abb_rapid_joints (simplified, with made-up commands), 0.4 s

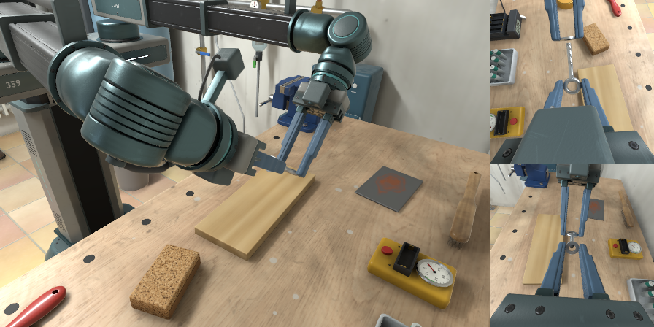R joints 12 216 216 55 -100 83, 867 -144 1078, 0 82 -57, 100 0 0, 22. L joints -6 206 214 42 -87 -85, 866 -71 1038, -1 -67 -74, -100 0 1, 30. Torso joints 727. Camera 1070 -471 1310, -51 68 -52, 79 61 2
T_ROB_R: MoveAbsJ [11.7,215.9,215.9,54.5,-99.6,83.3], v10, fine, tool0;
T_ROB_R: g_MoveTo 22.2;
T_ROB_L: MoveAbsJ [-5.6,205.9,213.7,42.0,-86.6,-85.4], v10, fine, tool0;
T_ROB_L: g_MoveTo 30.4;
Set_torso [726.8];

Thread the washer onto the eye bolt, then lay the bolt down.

T_ROB_R: MoveAbsJ [10.9,214.7,214.7,53.8,-98.9,83.7], v30, fine, tool0;
T_ROB_R: g_MoveTo 0.0;
T_ROB_L: MoveAbsJ [-5.5,205.7,213.4,43.0,-86.6,-85.3], v10, fine, tool0;
T_ROB_L: g_MoveTo 0.0;
